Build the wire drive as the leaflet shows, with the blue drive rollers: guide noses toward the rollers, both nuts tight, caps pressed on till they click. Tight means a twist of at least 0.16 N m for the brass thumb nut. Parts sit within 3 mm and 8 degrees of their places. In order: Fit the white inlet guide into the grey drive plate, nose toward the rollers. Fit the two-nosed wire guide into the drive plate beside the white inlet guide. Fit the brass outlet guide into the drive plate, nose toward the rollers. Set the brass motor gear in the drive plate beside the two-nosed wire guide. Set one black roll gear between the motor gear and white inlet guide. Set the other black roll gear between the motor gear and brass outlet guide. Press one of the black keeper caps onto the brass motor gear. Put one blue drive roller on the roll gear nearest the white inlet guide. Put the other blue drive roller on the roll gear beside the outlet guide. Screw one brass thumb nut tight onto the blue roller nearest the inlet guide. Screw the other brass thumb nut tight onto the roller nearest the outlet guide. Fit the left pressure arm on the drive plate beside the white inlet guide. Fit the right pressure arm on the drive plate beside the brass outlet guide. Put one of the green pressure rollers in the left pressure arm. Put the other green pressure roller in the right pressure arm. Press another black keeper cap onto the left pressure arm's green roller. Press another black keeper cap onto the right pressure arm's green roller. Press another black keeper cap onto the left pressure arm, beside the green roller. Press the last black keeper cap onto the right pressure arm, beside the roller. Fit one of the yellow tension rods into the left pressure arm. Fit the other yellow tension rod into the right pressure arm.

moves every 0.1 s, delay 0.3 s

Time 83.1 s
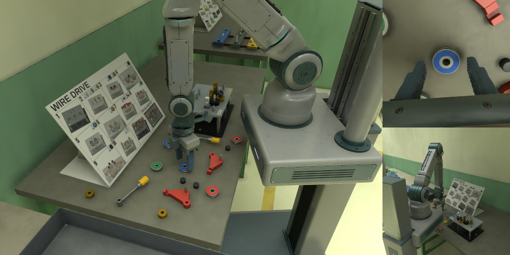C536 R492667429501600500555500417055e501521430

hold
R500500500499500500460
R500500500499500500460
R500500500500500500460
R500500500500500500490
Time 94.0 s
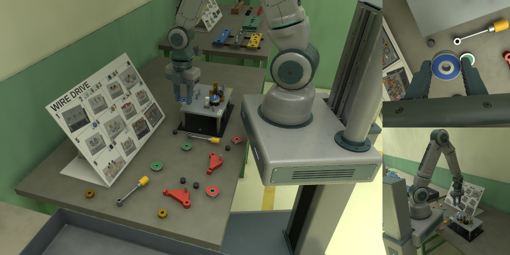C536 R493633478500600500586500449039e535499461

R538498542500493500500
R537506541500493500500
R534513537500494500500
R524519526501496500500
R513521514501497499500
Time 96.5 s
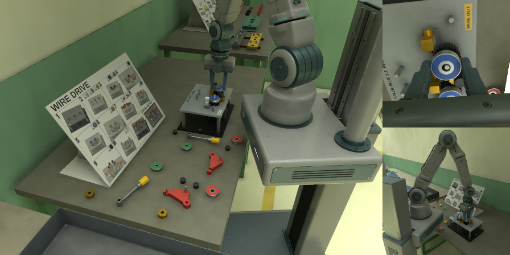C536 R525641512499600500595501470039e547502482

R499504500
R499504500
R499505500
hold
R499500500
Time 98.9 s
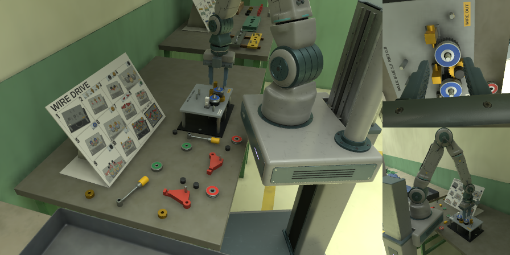C536 R524633511500600501595501470045e550499476

R457471467499501500500
R455476465499502500500
R454479463
R454483461500501500500
R455487460500502500500
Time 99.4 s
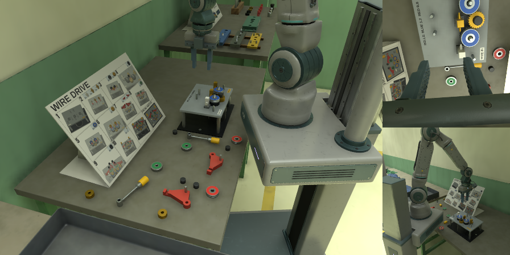C536 R505611498499600501595501468045e555493458

R455490458
R455492457499502500500
R456495456
R456497456500501500500
R457500455500502501500
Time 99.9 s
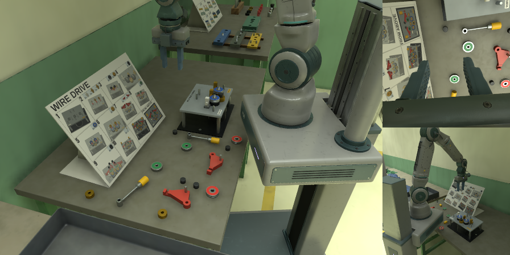C536 R480603477500600501594500465045e548493454

R458503454
R460507453500502500500
R461510453500502500500
R462514452
R465518452499501501500
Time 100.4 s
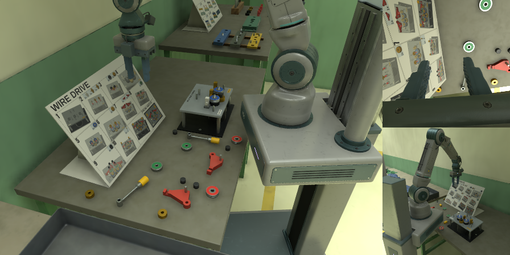C536 R456601452500600500592500462045e532499453

R467523453499502501500
R469528455
R472534457500501501500
R475540460500502501500
R480546465
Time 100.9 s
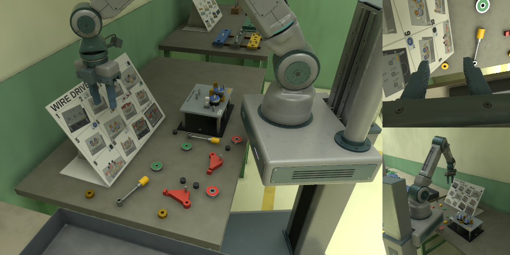C536 R436610426500600500591500459045e511511446

R485552470500501500500
R489556478
R492557485500501501500
R496549492
R499537498
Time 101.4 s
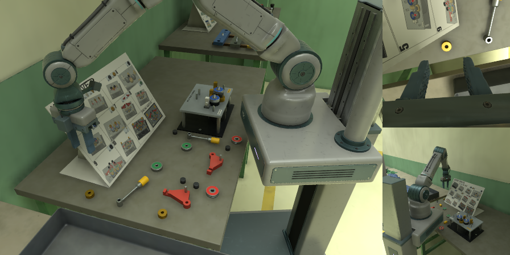C536 R423633405501600500590500456045e493530434

R500519500
R500506501
hold
hold
R500510501499501500495
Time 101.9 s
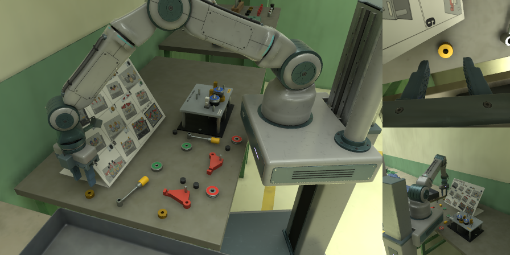C536 R421655400500600500590500456045e485544429

R501520501
R500526502
R500526501
R501521500
R500514500
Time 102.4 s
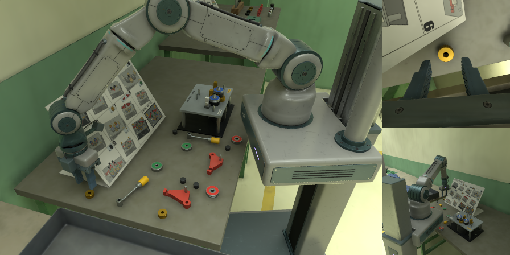C536 R421661401500600499589500455040e483549429

R500507500
hold
hold
R500499501500500500460
hold
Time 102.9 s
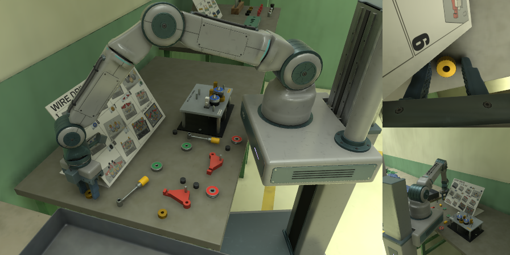C536 R421670401500600499589500455040e482553428

R500500500
hold
hold
hold
R500487500500497500500
R500472501500493500500
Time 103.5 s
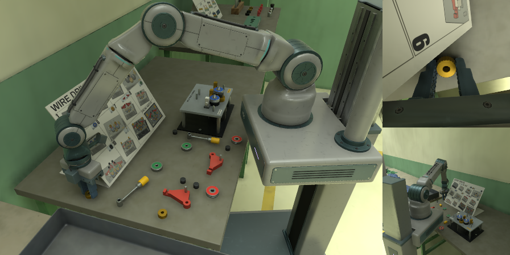C536 R421669401500600499589500455025e482553428

R501457503500484500500
R504449505500474500500
R507445510500467500500
R511446516500464499500
R515452524500461499500
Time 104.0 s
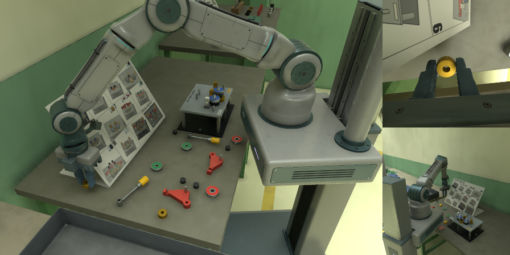C536 R421656402500600500596500472025e484546431

R520459531500459500500
R525469538500458500500e524472541
R529479543500458499500
R530491546500459499500
R531500546500460500500
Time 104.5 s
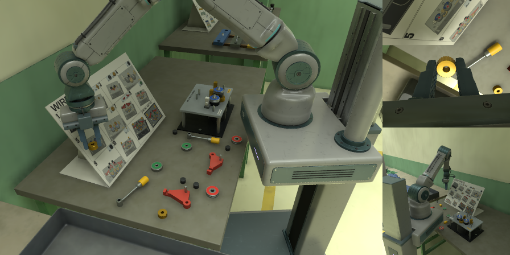C536 R430630414499600500591501542025e495527446

R531508546500464500500
R530512544500468499500
R524512535500476499500
R516510524500485500500
R508506513500493500500
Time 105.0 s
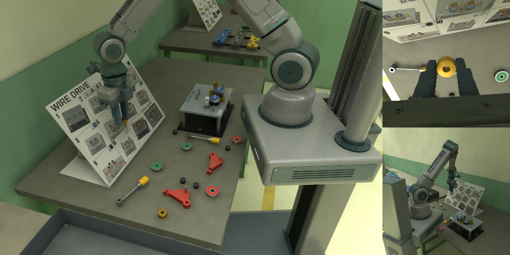C536 R447629439500600501539499592025e509517467

R503502504
hold
hold
B499500500
B491500500
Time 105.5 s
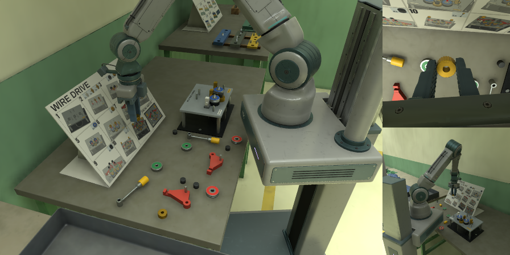C536 R453632448500600501520499598025e514516475

B477500500
B461500499
B451500499
B446500499
B448500499
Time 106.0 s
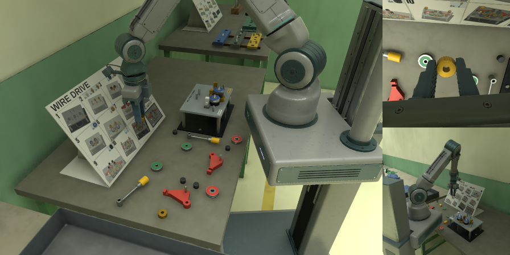C536 R459633448500600501520499598025e518517475

B456500499
B470500499
B486500500
hold
R498501500
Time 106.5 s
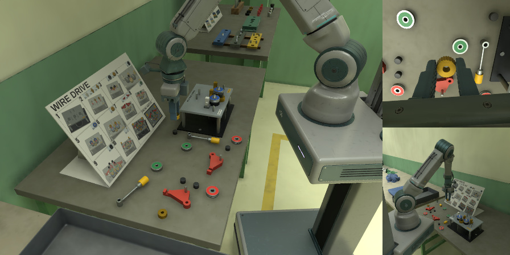C536 R486632450500600501520499598025e545516476

hold
hold
hold
hold
R509499513
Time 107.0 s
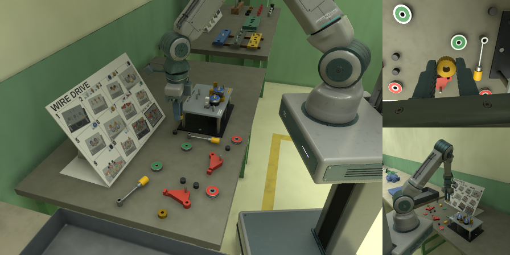C536 R488632450500600501520499598025e548517477

R519498528
R528497542
R534497550
R536498553
R536499553
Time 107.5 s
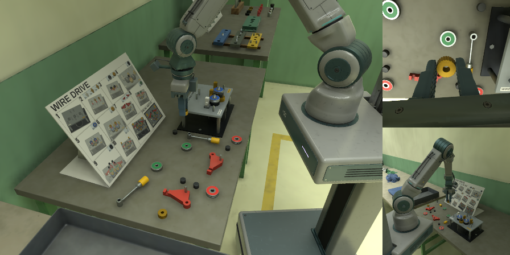C536 R493632458500600501520499598025e552515479

R536501553
R535503551
R527509540
R518513526e513509521
R508509513
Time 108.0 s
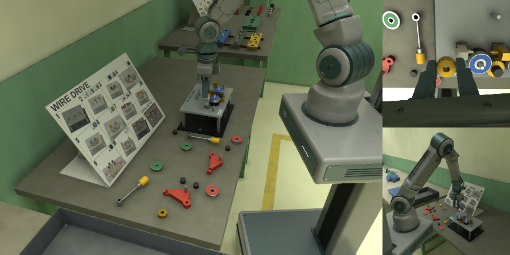C536 R513632486500600501520499598025e571509489

R503503504
hold
hold
hold
hold
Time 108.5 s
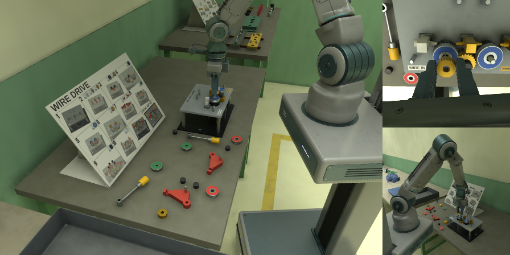C536 R520636496500600501520499598025e578511497

R499501500
R499503501
R500504502
R501504501
R501504500
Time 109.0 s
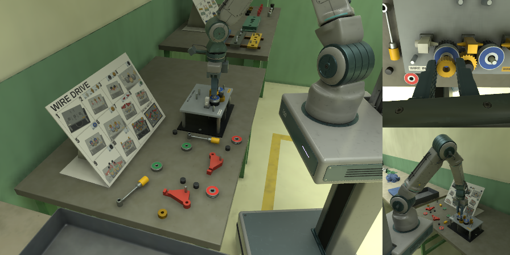C536 R520636496500600501520499598025e578511497

R500504500
R500505500
R500505500
hold
hold
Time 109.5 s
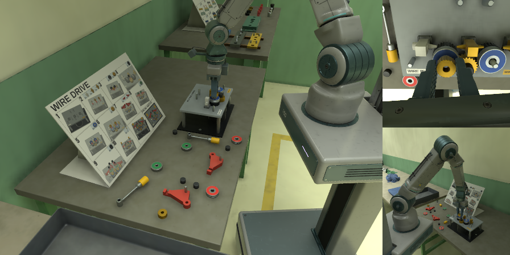C536 R520639496500600501520499598025e576513498

R501502500500510500500
R501503500500529500500
R501503500500543500500
R501503500500547500500
R501503500500547500500
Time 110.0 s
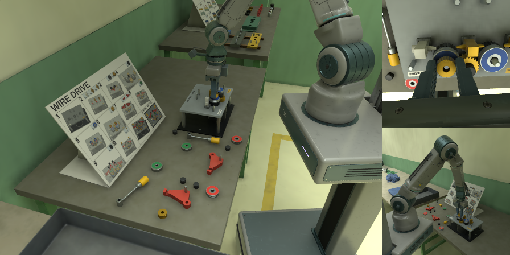C536 R520639496500600501531499595025e575513497

R500502500500547500500
R500502500500548500500
R500502500500548500500
R500502500501548500500
R500502500501548500500
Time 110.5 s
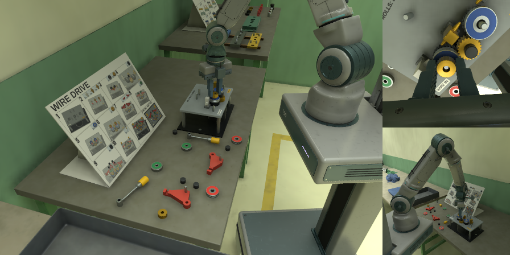C536 R520639497500600501593500537025e571509490

R500502500501547500500
R500503500500547500500
R499503500500548500500
R499503500501548500500
R499503500501548501500
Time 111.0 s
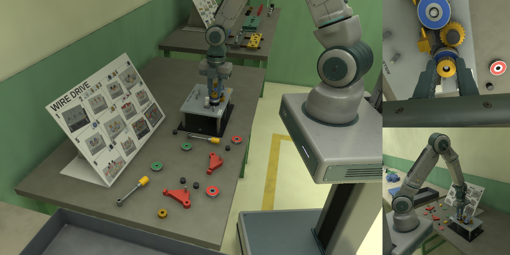C536 R520639496500600501587500451025e566507481

R499503500501548501500
R499503501501547500500
R499503501500547500500
R499503501500548500500
R500503501501548500500
